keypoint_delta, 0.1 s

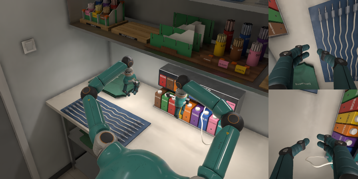R 246 857 1047, 3 99 15, 47 -15 87, 20, tips 0 -19 146, 12 18 147, -12 18 147. L -22 881 1291, 9 99 6, -82 10 -56, 20, tips 0 19 146, 12 -18 147, -12 -18 146. Base. Camera 1060, 0 55 83, 100 0 0

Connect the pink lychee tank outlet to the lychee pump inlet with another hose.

R501506510502499486506505474t500500500i500500500m500500500 L482496519494499503484502502t500500500i500500500m500500500 B500500500
